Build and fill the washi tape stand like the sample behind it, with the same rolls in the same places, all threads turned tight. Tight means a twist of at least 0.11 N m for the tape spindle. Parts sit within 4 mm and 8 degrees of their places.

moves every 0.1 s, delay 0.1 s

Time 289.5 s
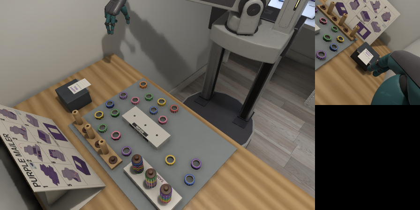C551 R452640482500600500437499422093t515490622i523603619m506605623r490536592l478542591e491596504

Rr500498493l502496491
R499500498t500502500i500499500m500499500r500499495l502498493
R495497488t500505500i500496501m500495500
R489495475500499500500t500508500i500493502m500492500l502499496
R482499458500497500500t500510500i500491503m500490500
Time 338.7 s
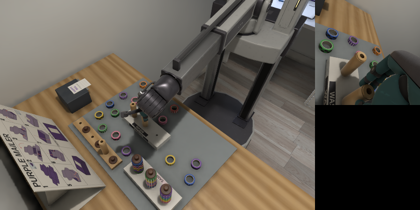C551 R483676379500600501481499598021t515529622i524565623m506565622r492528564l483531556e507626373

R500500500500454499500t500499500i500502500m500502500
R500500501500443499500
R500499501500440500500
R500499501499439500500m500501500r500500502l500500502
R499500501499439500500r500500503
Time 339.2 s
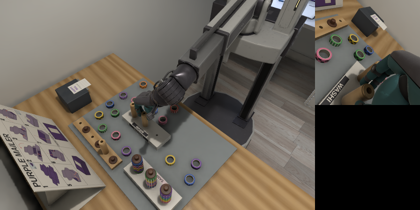C551 R483676379501600501416500555024t515528622i524567623m506567623r492529565l483532556e522625387

R499500501499440500500l500500502
R499500500499440500500r500500502l500500502
R499500501499441500500l500499503
R498500501499442500500
R498500501498443500500l500500501
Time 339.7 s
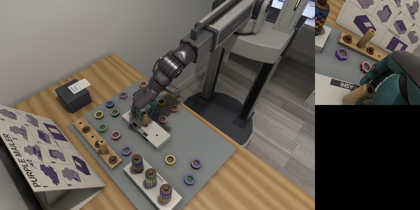C551 R483677380501600502412502453025t515527622i524567623m506568623r492529568l483531559e522625413

R498499500498443499500
R498499500499442499500
R498500499499441499500
R498500499499439498500
R498500499500440498500
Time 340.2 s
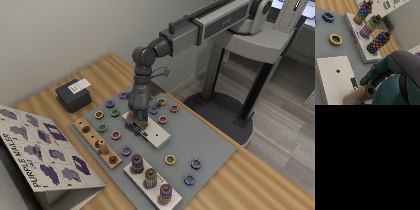C551 R483676380499600502496501400025t515527622i524567623m506568623r492529569l483531560e501625422

R498499499500440498500i500501500r499500503l500500502
R498499500500440498500r499502505l500500506
R498499500500439498500r499502505l500500505
R498500499501439498500r500502504
R499500498501452498500m500501500r500501503l500501502
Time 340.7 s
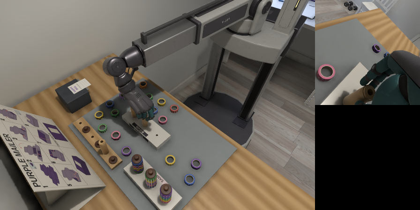C551 R483676380499600500586501449026t515527622i524568623m506568623r492531573l482531565e477625406

R499499499501476499500l500501502
R500499500501493499500r500500503l500501505
hold
hold
R499500500500502500500t500503500i500496500m500497500
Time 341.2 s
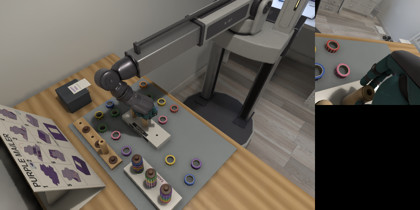C551 R483676379500600501600500490026t515527622i524568623m506569623r492531578l482532569e474626394

R499500500500504500500t500505500i500495500m500495500
R499500500500504500500i500494500
R500500500500504500500t500499500i500495499m500495500
R500500500500505500500t500503499i499498500m500499500
R500500501500510500500t501508498i499497500m500498499r500499498l500500499
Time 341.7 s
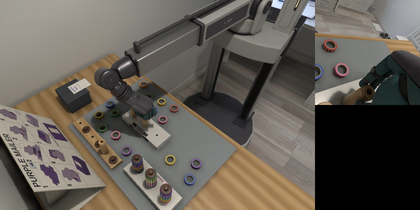C551 R483676379500600501599500485020t515529622i524563623m506565623r492531578l482532570e474626396

R499501501500528501500t501514496i499496499m500496498r500499496l501499496
R500501500500548501500t502514496i499494499m500494498
R500500500499559501500i499493499m500493498r500499496l502499496
R500500501499561500500r500499496l501500496
R500500501499561501500r500499496l501499496
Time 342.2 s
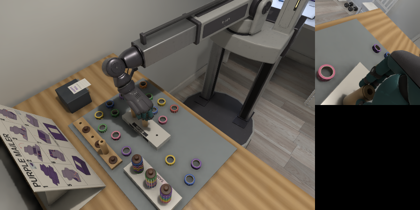C551 R483676379500600501573501432018t515531622i524563623m506565623r492530575l483531566e480625410

R500500501499561501500m499493497r500499496l501499496
R500500501499561501500r500499496l501500496
R500500501500560501500t503513496r500499496l501500497
R500500501500559502500t503512496r500499496l500500498
R500500501500558502500r500499496l500500498
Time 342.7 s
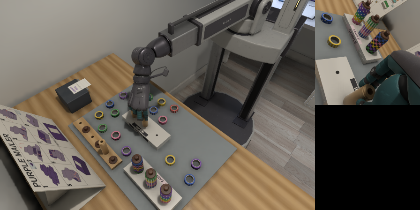C551 R483676379501600501473501404018t514531622i524563623m506565623r492529569l484531559e505625422

R500500500500558502500
R500500500500558502500
R500500500500559502500i498492498r500500497
R499500500501560501500
R499500500501561501500
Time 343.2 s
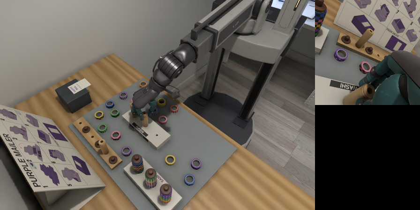C551 R483677379501600500403501475018t515532622i525564623m506565623r492528566l484531557e525625409

R499499500501561501500
R499499500501561501500
R499500500501560500500
R499500500501560500500
R499499501501559500500
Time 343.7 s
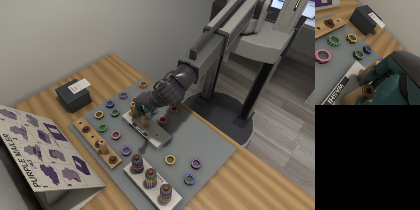C551 R483677379500600499433500574017t516531622i524564623m506564622r492528565l484531557e519626382

R500499501501541500500
R500499501501518499500
R500499501
hold
Rt500510497i498493499m500495499
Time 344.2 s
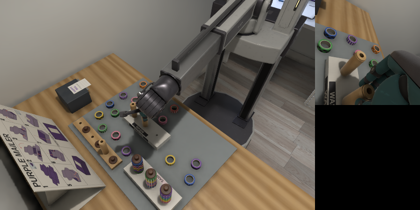C551 R483677379500600501486499599018t516531622i524563623m506563622r492528565l484531557e505626372

R500499501500498500500t500504499i499497500m500498500r500500499
R500499501500496500500t500499500i500501500m500501500r500500499
R500500500500491500500r499500500
R500500500500485500500i500501500r499500500
R500500500500470500500t500500499i500501500m500501500r500500499
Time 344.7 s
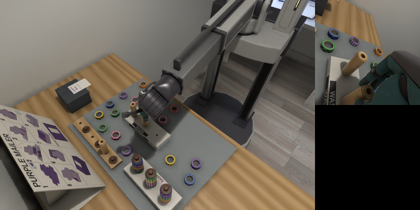C551 R483677379500600501477499597021t516529622i524565623m506565623r492528565l484531557e507626373

R500500501499453499500t500498500i500504500m500503500r500500499
R500500501500443499500i500504500
R500500501500440500500i500502499
R500500500500439500500t499499500r500501504l499501504
R500499501499439500500r500501506l499500505
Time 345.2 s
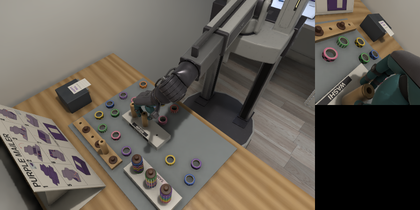C551 R483677379501600501410500544026t516527622i524568623m506568623r492528566l483531557e522626388

R499500501499440500500m501501500r500500506l499501509
R499500501499440500500r499502508
R499500501499441500500i499500501l500501507
R498500501498442500500l500501502
R498500500498443500500r500501502l500501502
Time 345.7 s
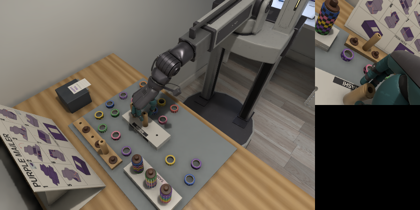C551 R484677380500600502419502442027t516527622i524569623m506569623r491530576l482532567e522625414

R498499500499443499500l500501502
R498499500499442499500l500500503
R497500500499440499500
R498500499499440498500
R498500499499439498500
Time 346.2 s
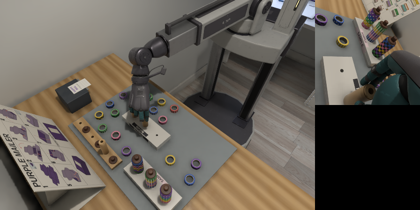C551 R483677380499600502509502400027t516527622i523568623m507569623r491531578l482532570e500625422

R498500499500439498500
R498500500500440498500
R498499499500440498500
R498499499501440499500
R499499499501455499500
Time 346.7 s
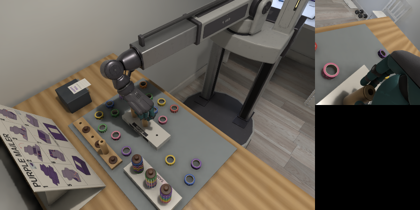C551 R483677380499600500592501461027t516527622i523568623m507569623r491531578l482532570e477626405

R499499499501478498500
hold
hold
Ri500498500
R500500500500501500500t499504500i500493499m500496500
R500500500500503500500t499505500i500493499m500495500
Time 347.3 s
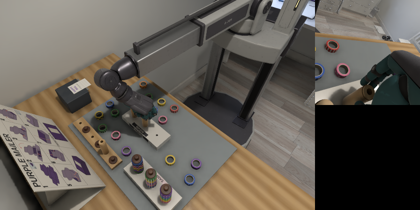C551 R483676379500600500599500490027t516527622i523568623m507569623r491531578l482532570e473626394

R499500500500504500500m500495500
R499500500500505500500t500499500i501500500m500495500
R499500500500505500500t501504499i500498500m500499500
R499501500500510500500t501509497i499496499m499497498r500500497l501500498
R499501500500528501500t501510497i499495499r500499496l501499496
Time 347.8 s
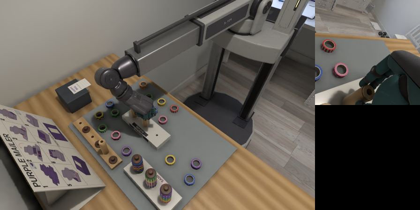C551 R483676379500600500598500483021t515528622i524564623m507564624r491531578l482532570e474626396

R500500501500548501500m500496498r500499496l502499496
R500500501499558501500t502509498i499494499m500495499r500499496l502499496
R500500501499560501500t502510497i499493498m500494498r500499496l501500496
R500500501499560501500t503511497r500499496l501499496
R500500501499560501500t503512496i498493498m500493497r500499496l501499496
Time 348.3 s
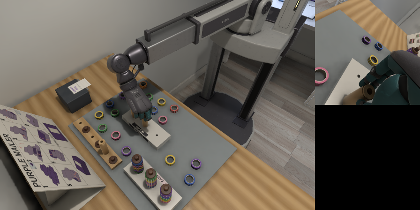C551 R483677379500600501556501417018t514531622i524563623m506565623r492530573l483531564e484625415

R500500501499561501500r500499496l501500496
R500500501500561501500i498492499r500499496
R500500500500559501500t502511497m500493498r500499496
R500500500500558502500t502510497r500500496l500500498
R500500500500557502500
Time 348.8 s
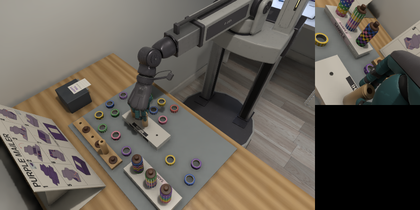C551 R483677380501600501453501412018t515531622i524564623m506565623r492528568l484531558e511625422

R500500500500557502500
R500500500501558502500r500500497
R500500500501560501500
R500500500501561501500
R500500500501561501500
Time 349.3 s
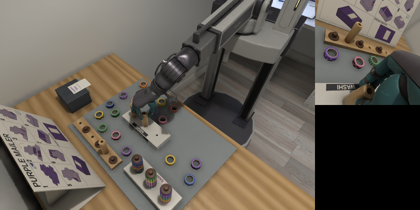C551 R483677379501600499400501496018t515531622i524563623m506564623r492528565l484531556e525625404

R500500500502561501500
R499500500502561500500
R499500500501561499500
R500500500501559500500
R500499500501541500500
